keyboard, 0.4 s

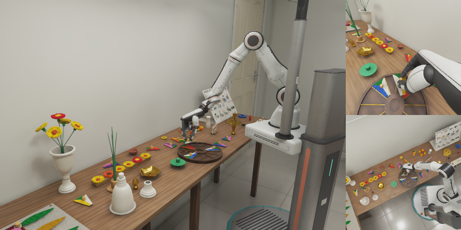R 98 582 1471, -8 89 -44, -98 2 22, 2, tips 21 49 176, 23 79 178, 9 64 89, -15 61 79, -32 59 72. Base. Camera 681, 0 29 96, 100 -1 0

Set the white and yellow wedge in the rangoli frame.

> a17 f28 s36 q5 x2
